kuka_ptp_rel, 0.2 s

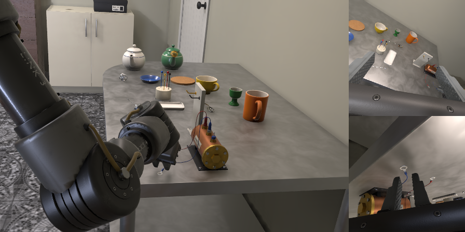R joints 23 29 -47 100 -35 -44 54, 521 -111 825, 50 40 -77, -63 78 1, 20. L joints -13 63 47 137 -65 -6 -65, 454 424 1209, 84 -37 -40, -26 -92 30, 110. Torso joints 838. Camera 72 -834 1298, 51 78 -37, 85 -52 8

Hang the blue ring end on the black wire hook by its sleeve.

R: PTP_REL {A1 0.28, A2 -0.90, A3 -0.40, A4 -1.96, A5 1.16, A6 0.69, A7 -1.38}
L: PTP_REL {A1 0.05, A2 0.04, A3 -0.13, A4 -0.05, A5 0.06, A6 -0.05, A7 -0.03}
